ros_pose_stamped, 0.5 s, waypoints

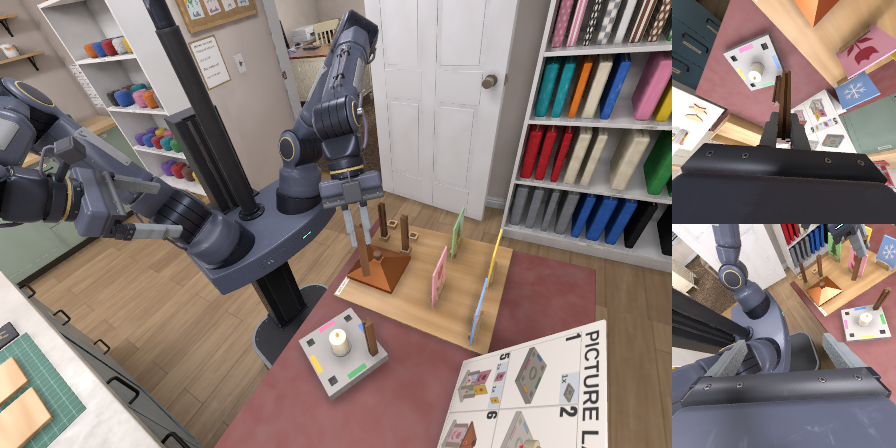R 256 -239 402, -10 74 -66, 94 -15 -31, 110. L 493 1 268, 36 -29 -89, 62 79 -1, 15. Base. Camera 815 -277 663, -63 45 -63, 69 70 -18
right_pose: {position: {x: 0.2557, y: -0.2392, z: 0.4018}, orientation: {x: -0.734, y: -0.542, z: -0.198, w: 0.360}}
right_gripper: {position: 0.1100}
left_pose: {position: {x: 0.4934, y: 0.0008, z: 0.2678}, orientation: {x: 0.316, y: 0.919, z: -0.080, w: 0.221}}
left_gripper: {position: 0.0155}
base: {forward: 0.0000, left: 0.0000, turn_left: 0.000}

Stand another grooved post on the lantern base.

right_pose: {position: {x: 0.2557, y: -0.2404, z: 0.4016}, orientation: {x: -0.733, y: -0.542, z: -0.198, w: 0.360}}
left_pose: {position: {x: 0.5364, y: -0.1599, z: 0.1967}, orientation: {x: 0.136, y: 0.962, z: -0.034, w: 0.235}}
left_gripper: {position: 0.0004}
base: {forward: -0.0001, left: 0.0000, turn_left: 0.000}
